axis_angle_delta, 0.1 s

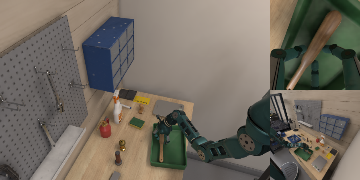R 431 -298 42, 0 0 -100, -98 -18 0, 42, tips 0 -31 152, 25 14 152, -25 14 152. Camera 350 552 1170, 23 -72 -65, -95 -31 0

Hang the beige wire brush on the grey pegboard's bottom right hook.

position: 0.0 0.0 0.0; gripper: 2.2; thumb: 0.0 1.3 -0.4; index: -1.3 -0.7 -0.6; middle: 1.3 -0.7 -0.6
